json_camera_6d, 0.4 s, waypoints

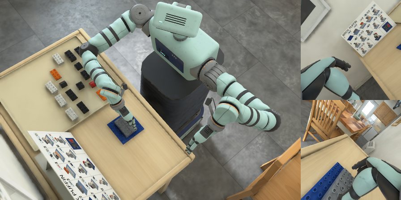R -103 96 1528, -2 42 91, 64 70 -31, 61, tips 13 -11 103, 13 88 104, 5 37 64. L 178 160 1252, -7 45 89, 72 -60 35, 81, tips 13 10 103, 18 -89 104, 3 -90 105. Base. Camera 2324, 7 -45 -89
{"right": {"position": [-0.103, 0.096, 1.528], "rotation": [0.768, -0.575, 0.283, 0.640, 0.704, -0.307], "gripper": 0.061, "thumb": [0.013, -0.011, 0.103], "index": [0.013, 0.088, 0.104], "middle": [0.005, 0.037, 0.064]}, "left": {"position": [0.178, 0.160, 1.252], "rotation": [-0.693, -0.665, 0.278, 0.718, -0.599, 0.355], "gripper": 0.081, "thumb": [0.013, 0.010, 0.103], "index": [0.018, -0.089, 0.104], "middle": [0.003, -0.090, 0.105]}, "base": [0.000, 0.000, 0.000]}

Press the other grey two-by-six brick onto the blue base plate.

{"right": {"position": [-0.089, 0.111, 1.521], "rotation": [0.771, -0.577, 0.269, 0.637, 0.687, -0.351], "gripper": 0.061, "thumb": [0.013, -0.011, 0.103], "index": [0.013, 0.089, 0.104], "middle": [0.005, 0.036, 0.062]}, "left": {"position": [0.178, 0.161, 1.252], "rotation": [-0.693, -0.665, 0.279, 0.718, -0.600, 0.354], "gripper": 0.081, "thumb": [0.013, 0.010, 0.103], "index": [0.018, -0.089, 0.104], "middle": [0.003, -0.090, 0.105]}, "base": [0.000, 0.000, 0.000]}
